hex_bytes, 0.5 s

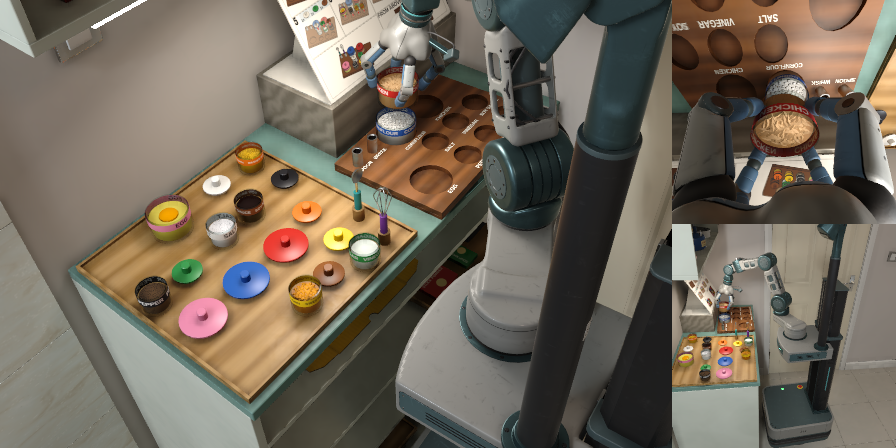R 61 873 1238, -19 97 14, -98 -19 -6, 78, tips 0 -48 157, 50 0 157, 0 49 157, -47 0 157. Base. Camera 1838, -5 72 70, 100 7 0

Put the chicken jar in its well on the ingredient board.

5054C0A4E8008008009BD800800800800800800800800800800800800800800800
